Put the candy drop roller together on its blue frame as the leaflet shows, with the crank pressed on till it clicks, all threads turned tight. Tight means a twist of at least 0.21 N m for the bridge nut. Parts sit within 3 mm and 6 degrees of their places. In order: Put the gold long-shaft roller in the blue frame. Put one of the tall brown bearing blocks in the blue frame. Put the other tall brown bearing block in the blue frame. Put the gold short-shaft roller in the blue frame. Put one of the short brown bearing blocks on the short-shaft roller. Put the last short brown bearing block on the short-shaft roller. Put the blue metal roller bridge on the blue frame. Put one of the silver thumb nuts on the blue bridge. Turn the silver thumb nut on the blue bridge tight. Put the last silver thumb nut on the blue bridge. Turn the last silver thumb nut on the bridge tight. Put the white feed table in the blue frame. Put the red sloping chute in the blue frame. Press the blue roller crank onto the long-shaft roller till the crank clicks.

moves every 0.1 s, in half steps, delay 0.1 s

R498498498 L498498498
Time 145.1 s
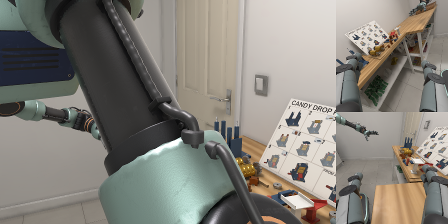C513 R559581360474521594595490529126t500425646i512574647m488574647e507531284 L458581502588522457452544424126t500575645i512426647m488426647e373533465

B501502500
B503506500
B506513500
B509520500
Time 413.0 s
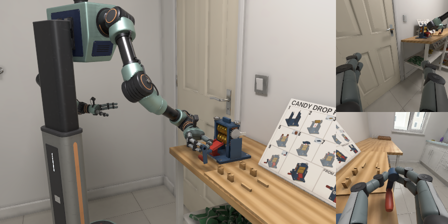C513 R531593511526517405405486472011t500486643i512515645m488515645e468536528 L404598699598502478478519404126t500575645i512426647m488426647e322545657

B519536530
B515528523
B510518515
B505510508
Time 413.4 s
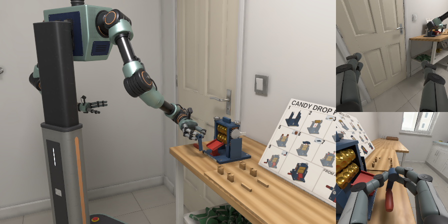C513 R530593544535517408408486462011t500486643i512515645m488515645e466536552 L384598718599502488488519403126t500575645i512426647m488426647e308545667

hold
hold
hold
hold
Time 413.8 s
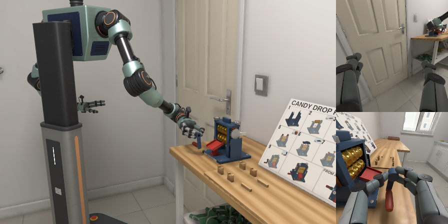C513 R529593551537517409409486461011t500486643i512515645m488515645e465536555 L380598722600502490490519402126t500575645i512426647m488426647e306545669

hold
hold
hold
hold
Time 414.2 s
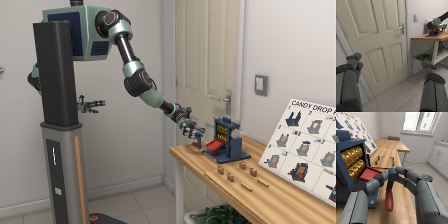C513 R530593550537517409409486461011t500486643i512515645m488515645e466536556 L380598722600502490490519402126t500575645i512426647m488426647e306545669

R498500500
R493498518t500524487i500476488
R486498541
R483500563
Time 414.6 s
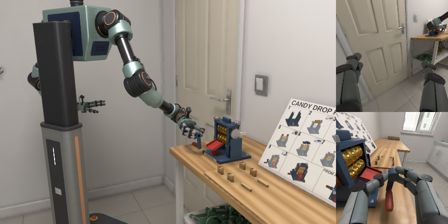C513 R529593552537517409409486461011t500486643i512515645m488515645e465537556 L380598721600502490490519402126t500575645i512426647m488426647e306545669

R489500575
R509500582
R533500583
R561502568
